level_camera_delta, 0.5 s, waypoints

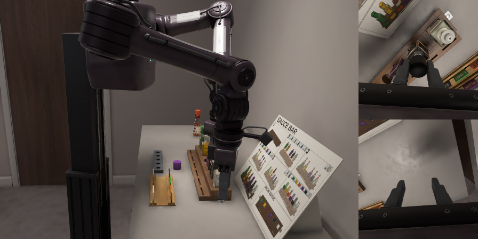R 121 375 705, 0 100 0, -25 0 -97, 50. L 149 426 1075, 1 100 0, -73 1 -68, 31. Base. Camera 1432, 1 27 96, 100 -3 0

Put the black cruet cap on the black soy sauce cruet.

R500500500 L498503500501632500470 B500500500
